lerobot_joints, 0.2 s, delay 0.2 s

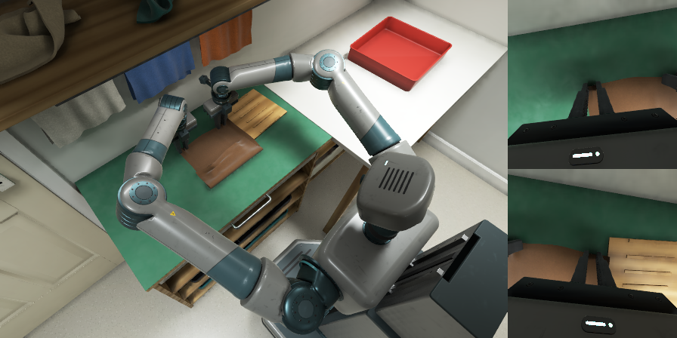R joints 109 13 -108 73 103 -77 57, 739 -46 15, 18 0 -98, 0 -100 0, 19. L joints 112 22 -113 78 105 -75 51, 743 140 15, 17 0 -98, 1 -100 0, 19. Torso joints 457. Base. Camera 84 365 903, 39 -35 -85, -67 -74 0
{"right_j1.pos": 109.1, "right_j2.pos": 12.9, "right_j3.pos": -108.4, "right_j4.pos": 72.6, "right_j5.pos": 103.3, "right_j6.pos": -77.3, "right_j7.pos": 56.9, "right_grip.pos": 15, "left_j1.pos": 111.8, "left_j2.pos": 22.3, "left_j3.pos": -113.0, "left_j4.pos": 77.5, "left_j5.pos": 104.9, "left_j6.pos": -74.6, "left_j7.pos": 51.4, "left_grip.pos": 15, "t1.pos": 456.7, "forward.pos": 0.0, "left.pos": 0.0, "turn_left.pos": 0.0}

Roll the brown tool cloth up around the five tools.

{"right_j1.pos": 108.5, "right_j2.pos": 13.4, "right_j3.pos": -107.7, "right_j4.pos": 72.9, "right_j5.pos": 103.4, "right_j6.pos": -76.1, "right_j7.pos": 56.9, "right_grip.pos": 8, "left_j1.pos": 111.1, "left_j2.pos": 22.6, "left_j3.pos": -112.2, "left_j4.pos": 77.4, "left_j5.pos": 105.5, "left_j6.pos": -73.7, "left_j7.pos": 51.0, "left_grip.pos": 7, "t1.pos": 456.1, "forward.pos": 0.2, "left.pos": 0.1, "turn_left.pos": 0.0}
